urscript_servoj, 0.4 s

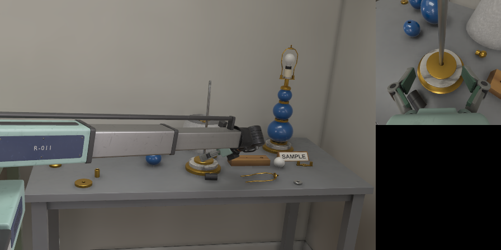R joints 63 82 262 267 55 -95 76, 647 -753 789, 65 52 -56, 63 -78 1, 96. Torso joints 560. Base. Camera -982 -290 1412, 93 -21 -29, -20 -98 7
servoj([1.0946, 1.4343, 0.262, 0.267, 0.9579, -1.6592, 1.3332])
rq_move(0)
set_torso([0.560])
set_base([0.000, 0.000, 0.0000])

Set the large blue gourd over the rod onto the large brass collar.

servoj([1.0205, 1.5203, 0.188, 0.192, 0.5039, -1.4114, 1.0206])
set_base([0.000, 0.000, 0.0001])
